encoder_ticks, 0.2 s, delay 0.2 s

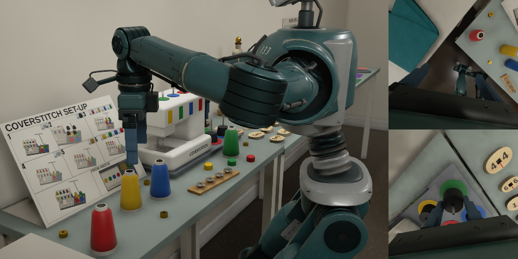R joints 63 72 -76 52 -89 75 -155, 418 -642 85, 0 0 -100, -72 -69 0, 47. L joints 129 79 -114 119 -77 99 -131, 356 356 297, 0 -1 -100, 17 -99 1, 110. Torso joints 379. Base. Camera 69 1170 599, 19 -94 -30, -98 -20 0
2764,2871,1183,2644,1033,2906,288,47,3510,2947,750,3399,1175,3170,556,110,379,0,0,2048

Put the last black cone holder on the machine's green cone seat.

2729,2843,1179,2604,1047,2866,271,59,3510,2947,750,3399,1175,3170,556,110,379,0,0,2048
